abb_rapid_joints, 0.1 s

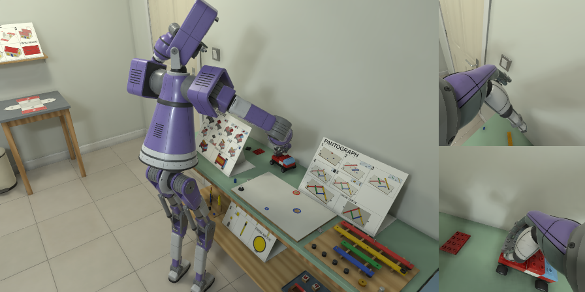R joints 47 61 -71 86 -157 26 -87, 486 -319 58, 15 35 -92, 92 -40 0, 26, tips 14 22 124, 24 63 125, 7 63 123, -10 43 56. L joints 79 47 -20 110 57 -95 89, 530 226 581, 41 -64 -65, -81 -58 6, 96, tips 15 12 123, 21 -106 124, 4 -106 125, -13 -107 122. Torso joints 520. Base. Camera -1012 -928 981, 72 50 -48, 56 -83 -1
T_ROB_R: MoveAbsJ [47.4,60.5,-71.4,86.5,-157.4,25.6,-87.2], vmax, fine, tool0;
T_ROB_R: g_MoveTo 26.0;
T_ROB_R: Set_thumb [14.0,22.4,124.4];
T_ROB_R: Set_index [23.6,63.2,125.0];
T_ROB_R: Set_middle [6.6,63.4,122.8];
T_ROB_R: Set_ring [-9.9,42.9,55.8];
T_ROB_L: MoveAbsJ [79.0,47.4,-20.5,110.0,56.9,-94.6,89.0], vmax, fine, tool0;
T_ROB_L: g_MoveTo 96.0;
T_ROB_L: Set_thumb [15.0,12.0,123.1];
T_ROB_L: Set_index [21.1,-105.6,124.2];
T_ROB_L: Set_middle [4.0,-106.2,125.3];
T_ROB_L: Set_ring [-12.6,-106.9,121.5];
Set_torso [519.5];
Set_base [0.0,0.0,0.0];

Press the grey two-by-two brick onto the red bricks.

T_ROB_R: MoveAbsJ [47.8,60.8,-71.7,86.8,-156.7,25.7,-87.7], vmax, fine, tool0;
T_ROB_R: g_MoveTo 11.3;
T_ROB_R: Set_thumb [16.0,49.4,116.4];
T_ROB_R: Set_index [22.4,52.6,121.9];
T_ROB_R: Set_middle [5.7,54.5,119.8];
T_ROB_R: Set_ring [-9.8,42.1,56.4];
T_ROB_L: MoveAbsJ [79.1,47.4,-20.5,109.9,56.9,-94.6,89.0], vmax, fine, tool0;
Set_base [0.0,0.2,0.0];
